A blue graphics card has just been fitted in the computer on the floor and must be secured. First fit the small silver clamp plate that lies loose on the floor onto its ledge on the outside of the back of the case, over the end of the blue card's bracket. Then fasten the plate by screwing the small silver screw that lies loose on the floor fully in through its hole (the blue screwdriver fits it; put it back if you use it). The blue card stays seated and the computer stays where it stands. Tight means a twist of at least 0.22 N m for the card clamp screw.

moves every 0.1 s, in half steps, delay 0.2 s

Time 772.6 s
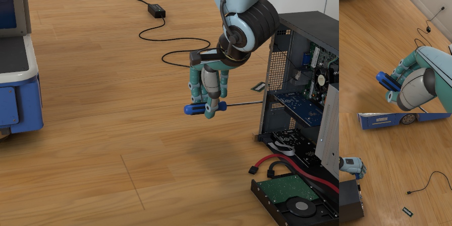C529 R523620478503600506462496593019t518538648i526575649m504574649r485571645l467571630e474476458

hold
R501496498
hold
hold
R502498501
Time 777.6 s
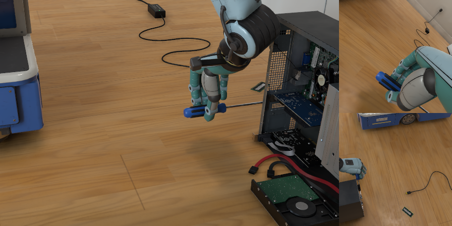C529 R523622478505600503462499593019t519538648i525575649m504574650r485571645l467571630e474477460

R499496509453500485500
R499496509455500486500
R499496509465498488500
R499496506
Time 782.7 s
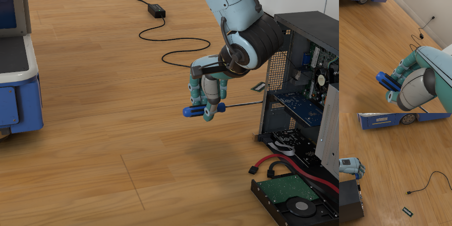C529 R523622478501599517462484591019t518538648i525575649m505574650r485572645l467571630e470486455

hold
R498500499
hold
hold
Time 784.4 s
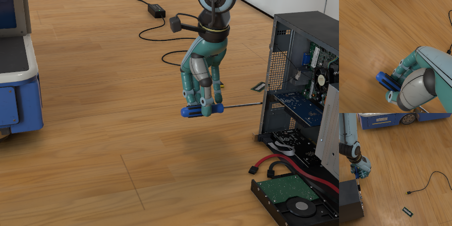C529 R521622478519586453466551579018t518538648i525575649m505574650r485572645l467571630e478459481

R502504513456500484500m500494498
R501504510454500483500t500515495
R501506510451500484500r500498499
R500506507448500482500
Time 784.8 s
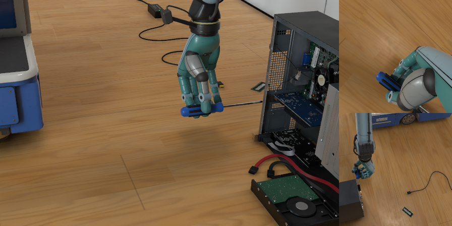C529 R521622479526572435470570565018t518538648i525575649m504574649r485572645l467571630e475461492

R500506507445500483500i500492498
R501506506446500481500
R501506506446500481500t500516495
R501506506446498481500
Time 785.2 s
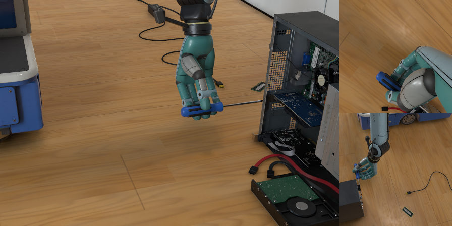C529 R521622479530550419477587544018t518539648i525576649m504574649r485571644l467571630e467470502

R501508506445498483500r500499500
R501508506445498483500
R501510503445500483500
R499508502453500485500
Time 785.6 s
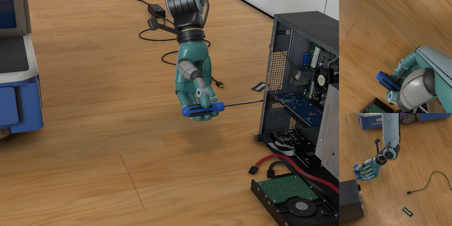C529 R522622480534523409485597519018t518539648i525576650m504574650r485572645l467571630e460485510

R499504502467500489500t499515495r500498499
R497500501
hold
hold
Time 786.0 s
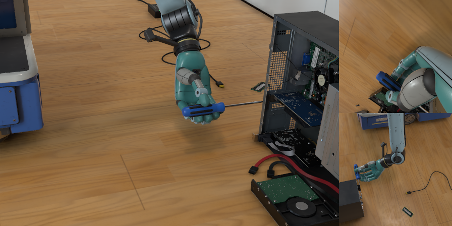C529 R522622480535503406491600499018t518539648i525576650m504574650r485571644l467571630e453500513

R500500500498498499500
hold
hold
hold
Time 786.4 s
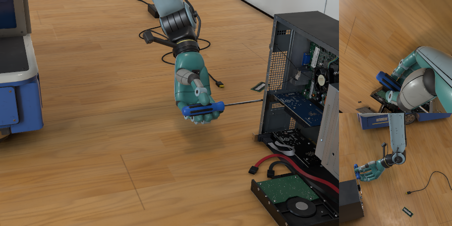C529 R522622480535501406492600498018t518539648i525576650m504574650r485571644l467571630e452501513

R503500499
R503498499
R506498499
R503498499
hold
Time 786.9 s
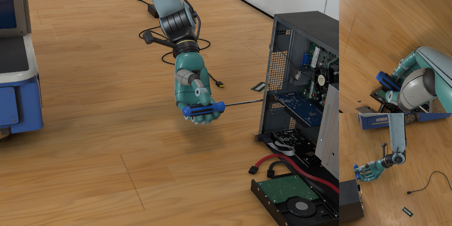C529 R522622480535501406492600498018t518539648i525576650m504574650r485571644l467571630e452501513

hold
R502500501
R506500501
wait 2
R502498501
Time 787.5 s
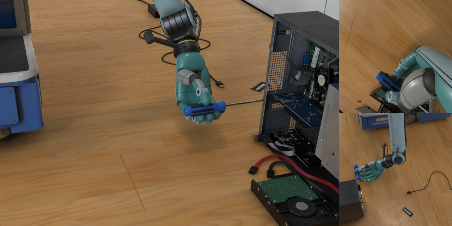C529 R523622480535501406492600498018t518539648i525576650m504574650r485571644l467571630e452502513

hold
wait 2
R497500498
R492500498i500491497m501493497
R489500495
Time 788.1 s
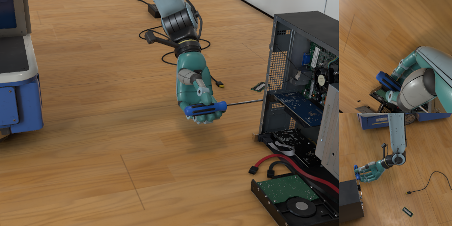C529 R523622480535501406492600498018t518539648i525576650m504574650r485571644l467571630e452502513

R488498497
Rt499517495i499491498m500493497
Rt499519494i499490497m500492497
R498500499
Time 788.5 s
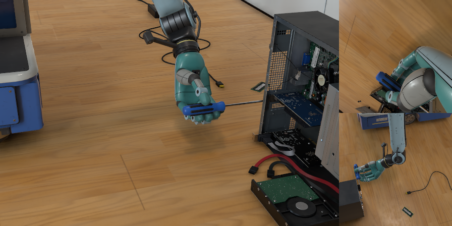C529 R522622480535501407492600498018t518538648i526575649m505574649r485571644l467571630e452501513

hold
Rt500518494m501493497
Ri500491497
hold
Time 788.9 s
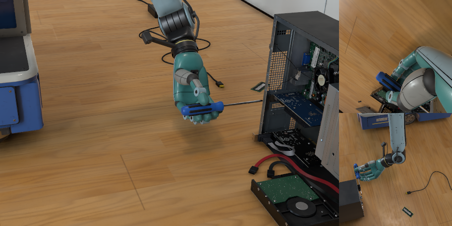C529 R521622479535501406492600498018t518538648i525575649m504574649r485571644l467571630e452501513

R506498499
R510498499
hold
hold
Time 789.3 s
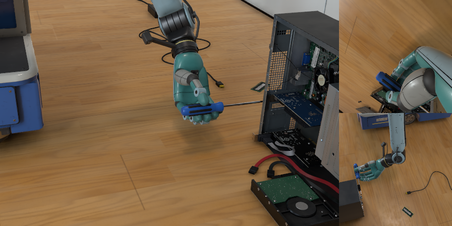C529 R522622479535501406492600498018t518538648i526575649m505574649r485572644l467571630e452501513

R503500499
hold
hold
Rt500519494i499490497m500492497
hold
